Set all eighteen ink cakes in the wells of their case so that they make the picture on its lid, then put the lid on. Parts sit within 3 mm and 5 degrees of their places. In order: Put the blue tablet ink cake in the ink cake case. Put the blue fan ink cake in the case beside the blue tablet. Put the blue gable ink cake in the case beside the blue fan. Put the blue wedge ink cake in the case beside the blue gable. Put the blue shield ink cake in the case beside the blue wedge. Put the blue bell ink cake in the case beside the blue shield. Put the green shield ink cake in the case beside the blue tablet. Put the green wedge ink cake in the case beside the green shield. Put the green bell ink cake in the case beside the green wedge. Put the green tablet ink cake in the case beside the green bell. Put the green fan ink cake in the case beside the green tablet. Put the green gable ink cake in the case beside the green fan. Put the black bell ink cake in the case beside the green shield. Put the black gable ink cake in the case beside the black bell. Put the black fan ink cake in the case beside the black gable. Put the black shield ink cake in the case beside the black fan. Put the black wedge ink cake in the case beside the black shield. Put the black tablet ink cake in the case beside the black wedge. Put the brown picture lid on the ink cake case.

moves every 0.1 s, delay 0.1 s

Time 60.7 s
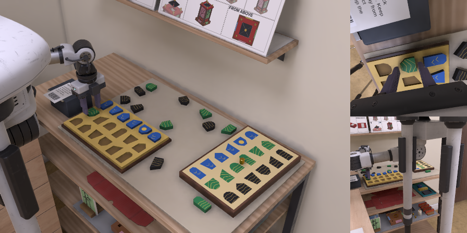C537 R426716547500600500569500573044e345655507

R543498493500484500500
R555498492500480500500
R562500490500477500500
R566500490500475500500e554504526
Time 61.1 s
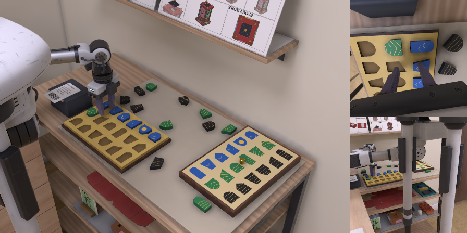C537 R442715545499600500552500585044e357656515

R566499490500475500500e558501523
R566499490500475499500e560500519
R566500489500475499500
R566500489501475500500
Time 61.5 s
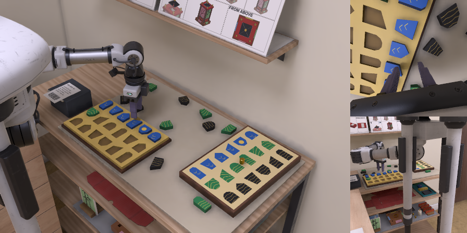C537 R469715541499600500520500598044e381657525

R566501489501476500500e562503505
R566501490500476499500e563499501
R565501490500475499500
R565502490500475500500
